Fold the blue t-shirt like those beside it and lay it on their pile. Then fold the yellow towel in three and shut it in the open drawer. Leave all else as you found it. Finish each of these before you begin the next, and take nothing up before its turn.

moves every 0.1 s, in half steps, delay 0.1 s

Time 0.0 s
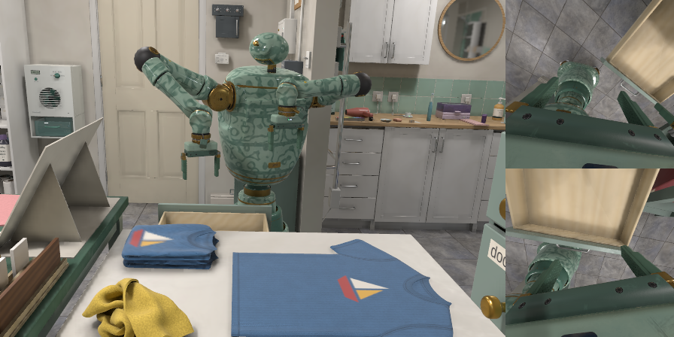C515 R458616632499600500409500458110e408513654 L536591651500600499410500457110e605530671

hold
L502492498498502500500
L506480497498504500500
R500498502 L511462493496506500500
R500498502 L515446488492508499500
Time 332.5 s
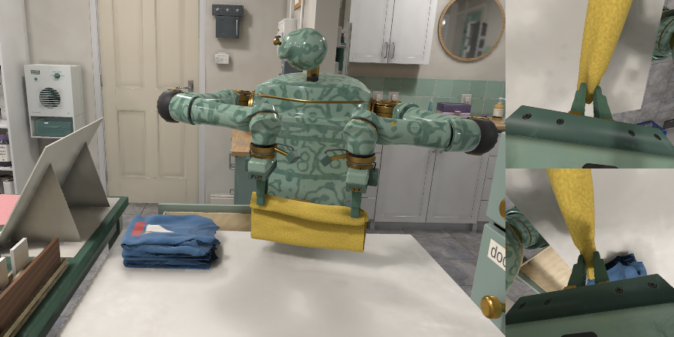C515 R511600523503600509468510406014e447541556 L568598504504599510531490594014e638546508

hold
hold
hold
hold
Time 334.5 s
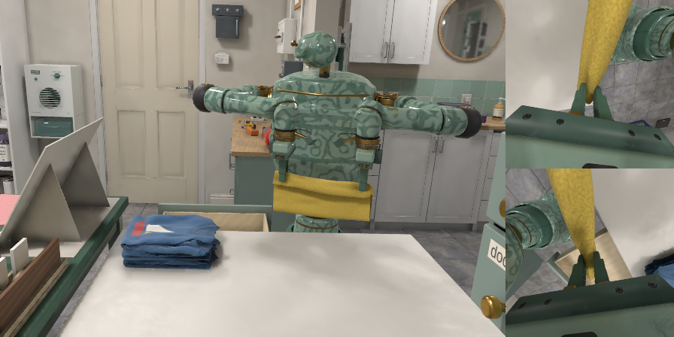C515 R528600576503600509468510406014e465541608 L586598556503599510531490594014e656546561

B494482509
B492475512
B490469515
B488465518
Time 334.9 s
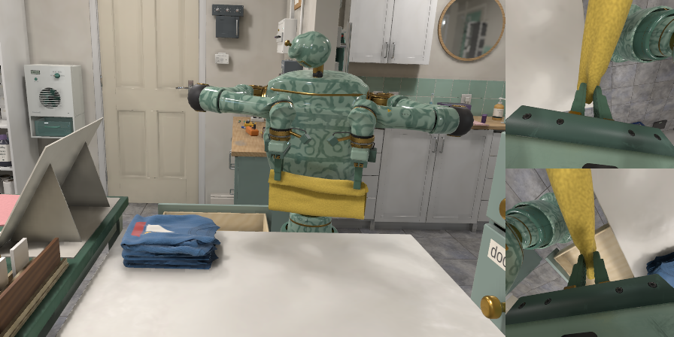C515 R524600580503600509471510405014e461541610 L583598562503599510529490595014e653546568

B485460520
B484456522
R500498502500498500500 B483451524
B482447526
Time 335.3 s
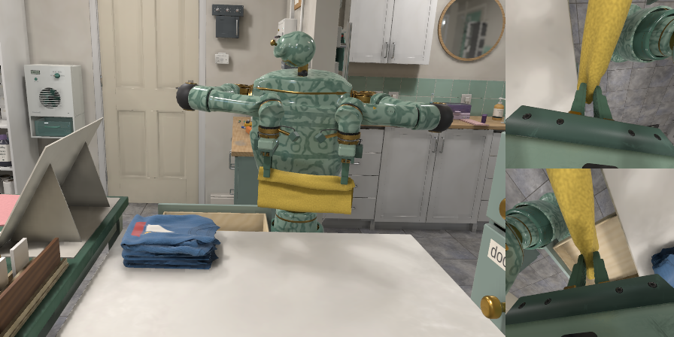C515 R515600589502600509476510403014e451541614 L575598574502599510523490597014e645546583

B481445527
B480445528
B480443529
B480444528
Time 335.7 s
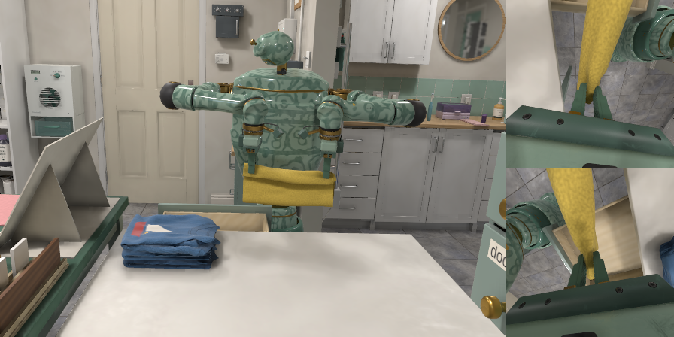C515 R503600599502599510485510402014e437541619 L563598589502599510515490598014e632546603

B480444528
B480445527
B481447526
B483450524
